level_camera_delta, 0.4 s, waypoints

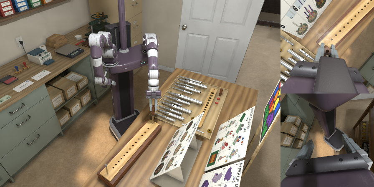R -262 997 1347, 11 68 73, 99 0 -16, 94. L 83 939 987, 1 89 -45, -100 1 0, 21. Base. Camera 1147, 0 63 77, 100 0 0

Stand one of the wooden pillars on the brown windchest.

R500500500500500500500 L500536500500500500488 B500500500
